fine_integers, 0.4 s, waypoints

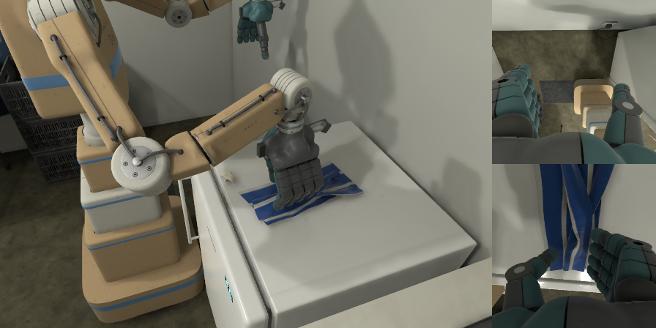R 438 -522 60, 1 -2 -100, 13 -99 2, 61, tips 0 -45 180, 43 42 183, 14 42 183, -14 42 183, -43 42 183. L 649 242 105, 1 0 -100, 0 -100 0, 156, tips 0 97 180, 43 -93 183, 14 -93 183, -14 -93 183, -43 -93 183. Camera 140 -1075 667, 25 71 -65, 94 -33 0
43756,-52242,5958,31165,2053,138,6081,0,-4482,18011,4273,4179,18347,1424,4179,18347,-1424,4179,18347,-4273,4178,18347,64863,24205,10501,-31402,-71,-105,15640,0,9659,18024,4273,-9338,18343,1424,-9338,18343,-1425,-9338,18343,-4273,-9338,18343

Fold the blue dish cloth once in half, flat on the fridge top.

43855,-52222,2899,31178,2018,180,6066,0,-4523,18038,4273,4182,18311,1424,4182,18311,-1424,4182,18311,-4273,4182,18311,64897,24190,10473,-31410,-81,-123,15640,0,9660,18024,4273,-9339,18343,1424,-9339,18343,-1424,-9339,18343,-4273,-9339,18343
